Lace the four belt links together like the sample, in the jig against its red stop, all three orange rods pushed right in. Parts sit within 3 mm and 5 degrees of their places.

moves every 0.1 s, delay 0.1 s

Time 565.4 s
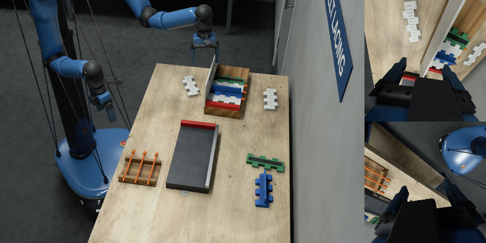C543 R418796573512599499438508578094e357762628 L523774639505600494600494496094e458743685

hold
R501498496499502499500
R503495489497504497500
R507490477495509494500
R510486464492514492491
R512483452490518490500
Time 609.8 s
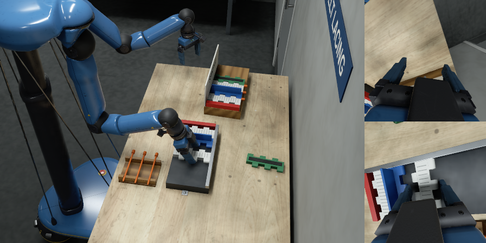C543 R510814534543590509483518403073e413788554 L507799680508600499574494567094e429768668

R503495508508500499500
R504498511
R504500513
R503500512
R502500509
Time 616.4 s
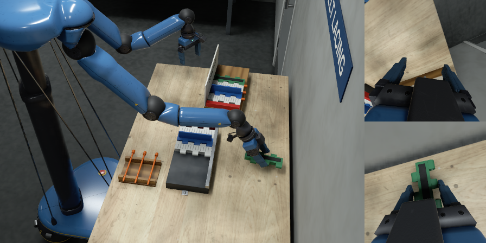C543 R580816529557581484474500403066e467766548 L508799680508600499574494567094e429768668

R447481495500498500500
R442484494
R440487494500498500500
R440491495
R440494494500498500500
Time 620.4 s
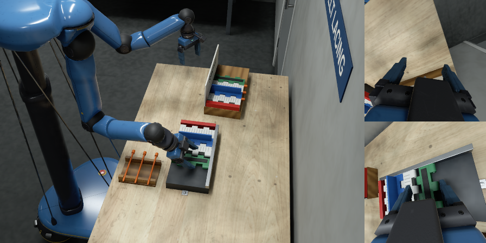C543 R509811526563576516483534407073e407788557 L507799680508600499574494567094e429768668

R502500507
R501500504
hold
R500500501
hold
hold
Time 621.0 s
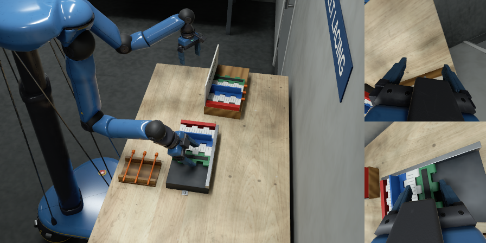C543 R510810528563576516483534407073e406788557 L507799680508600499574494567094e429768668

R500497499 L499499500501504499500
R499494498 L498497500502509498497
R499487495499501500500 L496495499503517497500
R498481490497502501500 L494494499504524496500
R495480482493505505500 L492493499505530495500
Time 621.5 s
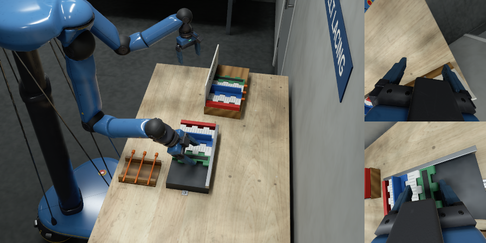C543 R510807527563576515482533407073e407788557 L506798680512599501585489551091e427769667

R492482474488509508500 L491492499507533494479
R490488470485512510500 L492492499508534494500
R489494470485513511500 L492493498509534495480
R491499476488511509500 L492493499509533495500
R495500484492508506500 L492493499510533495488
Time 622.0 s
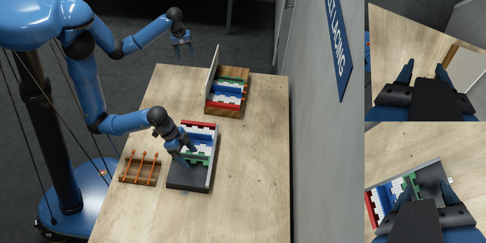C543 R505800513550586485461506408073e413788554 L502794679524597504597477489057e419775666

R497501492 L492494499511532495500
R499500498499501501500 L491494498512532495492
L491494499513532495500
L492495499513531495497
L492496499514531496500
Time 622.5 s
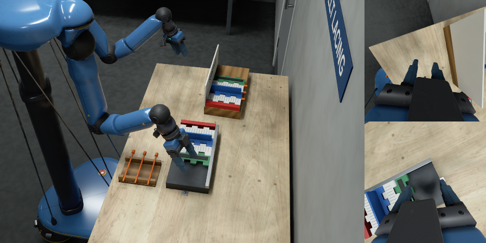C543 R504800509545587478456500410073e414788553 L497790679537593507569478431034e411779664

L493496499515531496500
L494496499515528496500
L494496499513524496500
L496498499510517497500
L498499500506510498500
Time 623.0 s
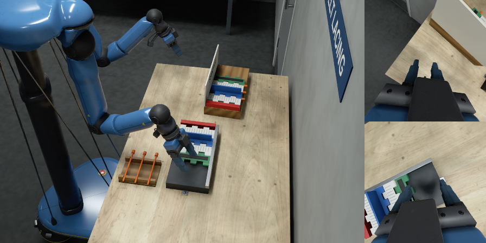C543 R504800510545587478457500410073e414788553 L494788678548587509524496403034e402783663

L499499500503505499500
hold
hold
hold
B499500494
B497499484
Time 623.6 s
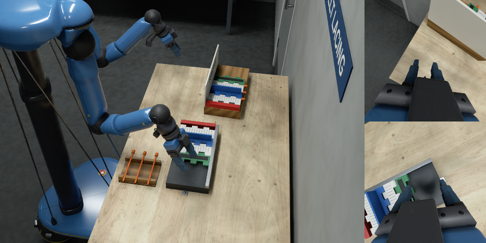C543 R504800510545587478457500410073e414788553 L493788678549586509518500402034e400784662

B495497472
R499500499 B493496462
B491496452
B490496443
B489495436
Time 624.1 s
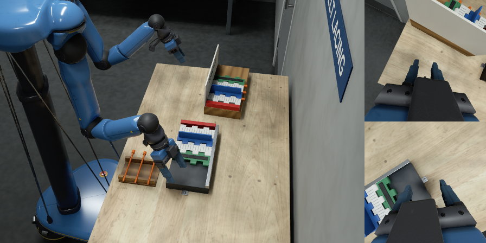C543 R490800493542587473446500416073e406788546 L499788661550586503506500400034e404784656

B487494430
B486494426
B486494423
B486494423
B486494424
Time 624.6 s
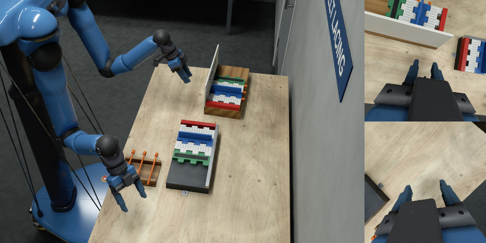C543 R451800460534587463426500433073e384788534 L505788620549586490479500402034e412784641

B487495427
B488495431
B489495437
B490495444
L500500500 B492496453
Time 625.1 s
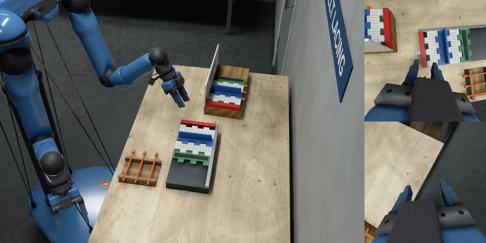C543 R404800439522587455410500456073e360788528 L499788578545586477453500412034e416784623

B493497463
B495498474
B497499485
hold
hold
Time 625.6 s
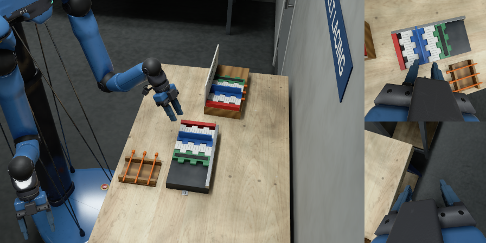C543 R380800434517587453405500467073e348788528 L492788560541586471443500418034e416784615

hold
hold
hold
L496501498501504499500
L493503495502510499500
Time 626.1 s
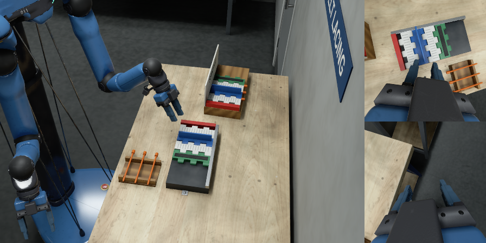C543 R381800434516587453405500467073e348788528 L493788560541586471443500418034e416784615

L488506491503517498500
L484509487504524496500
L479513484504531494500
L476516482504535493500
L474518482503537492500
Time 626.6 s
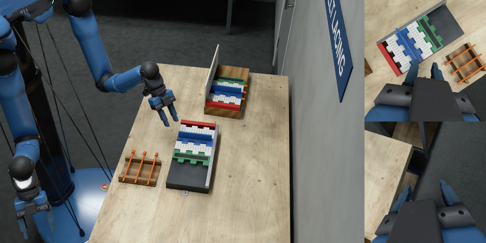C543 R381800434516587453405500467073e348788528 L485792554534586462417509445034e412785617

L474519482502537492500
L477520484501533493500
L481518486500528494500
L486513490500520495500
L491508494500512497500
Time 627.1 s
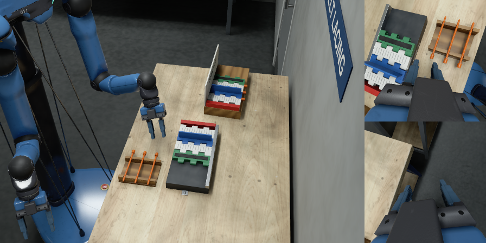C543 R380800434516587453405500467073e348788528 L472803545517584449403523506034e406786621

L495504497500506499500
hold
hold
hold
hold
L501506499
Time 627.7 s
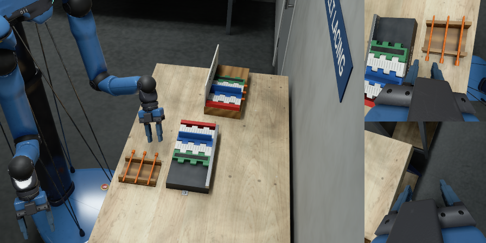C543 R380800434516587453405500467073e348788528 L470805543513584447405526517034e405787621

L501513498
L501522497
L502527495499499500500
L502524493
L501518493500500500494
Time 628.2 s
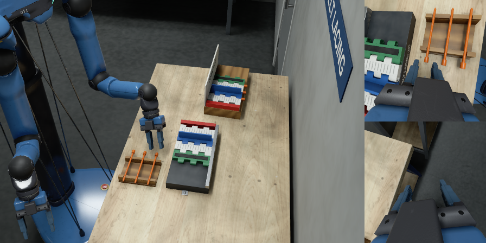C543 R380800434516587453405500467073e348788528 L471816541513583447405526516034e404787622

L501511495
L501506497
L501503499
hold
hold
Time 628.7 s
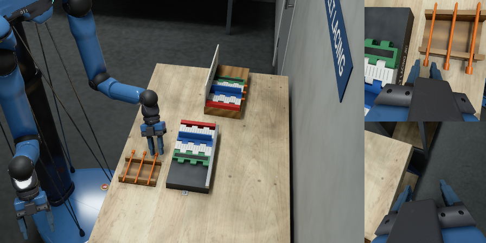C543 R380800434516587453405500467073e348788528 L471820539513584447405526516028e404787622

hold
hold
L499500500500500500472
hold
L500499500
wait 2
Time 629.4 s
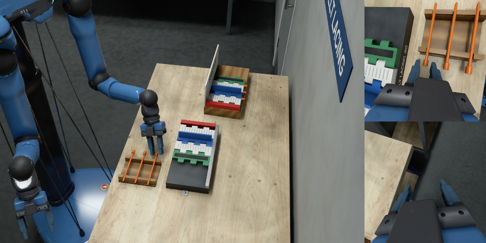C543 R380800434516587453405500467073e348788528 L471820539513584447405526516020e404787622

hold
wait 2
L500498500
L500494500
L499488501500499500500
L498482502500497500500
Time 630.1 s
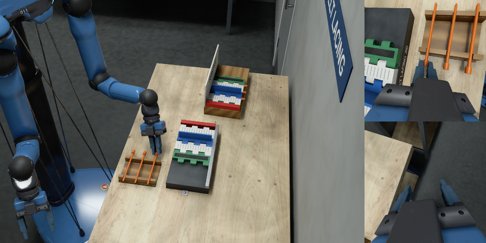C543 R380800434516587453405500467073e348788528 L471819539513584447405526516011e404787622

L496478506500492502500
L492477511500485505500
L488479517500478508500
L485484522499471510500
L482490525498466511500
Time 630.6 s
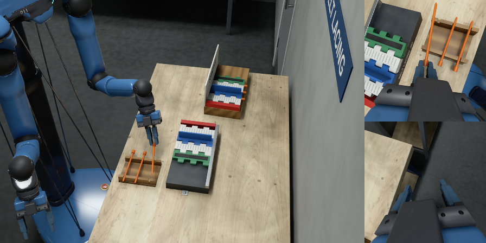C543 R380800434516587453405500467073e348788528 L468808544519585450402519494011e402787624

L481495526496465512500
L481500526494464512500
L481505526493464510500
L481509526492464509500
L481513526491464508500
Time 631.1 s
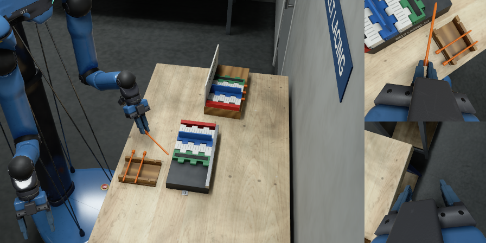C543 R380800434516587453405500467073e348788528 L458806558531586460425497434011e390788635

L483516524490466507500
L485516521491470505500
L488514517493477503500
L492511512495484501500
L496507506497491501500
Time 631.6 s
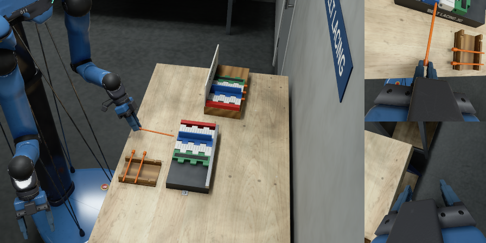C543 R380800434516587453405500467073e348788528 L449814570543584468475477406011e378784652

L498503502
hold
L500500500500500500500
hold
hold
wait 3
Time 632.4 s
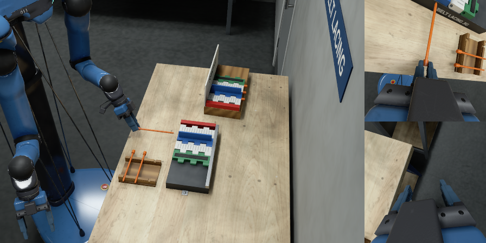C543 R380800434516587453405500467073e348788528 L448816572545584469483474405011e377783655

L503500499
L506501499
L509502499
L510503499
L510502499
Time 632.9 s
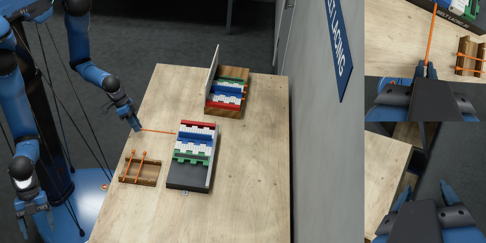C543 R380800434516587453405500467073e348788528 L451817572545584469483474405011e378784653

L509500499
L506499499
L504500499
hold
hold
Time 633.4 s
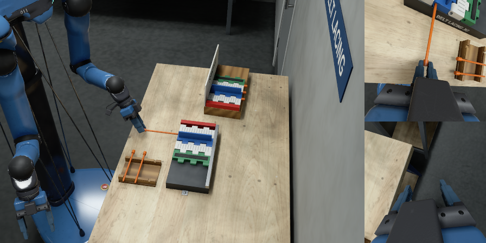C543 R380800434516587453405500467073e348788528 L454817571545584469483474405011e378785650

hold
L503499499
L506499499
L511500498
L516500497
L521500496
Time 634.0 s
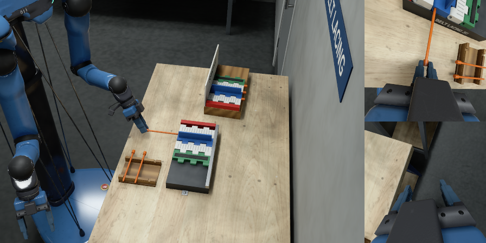C543 R380800434516587453405500467073e348788528 L458817570545584469483474405011e379785647

L524499495
L525500495
L527500496
L527499495
L527499495
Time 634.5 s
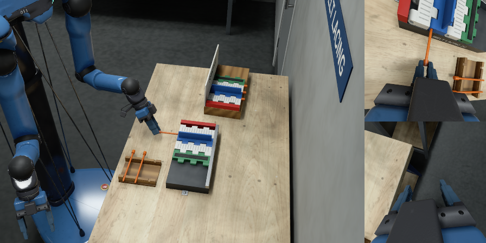C543 R380800434516587453405500467073e348788528 L472817568545584469483474405011e386787638

L527500495
L526500495
L524499496
L521499497
L515500497
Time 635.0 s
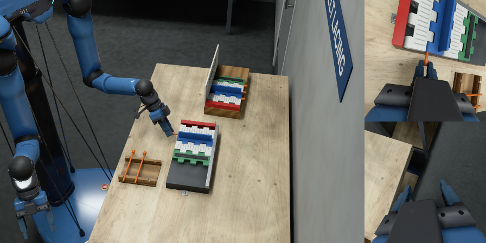C543 R380800434516587453405500467073e348788528 L486817565545584469483474405011e396788629

L510500498
L506499499
L504499500
hold
hold
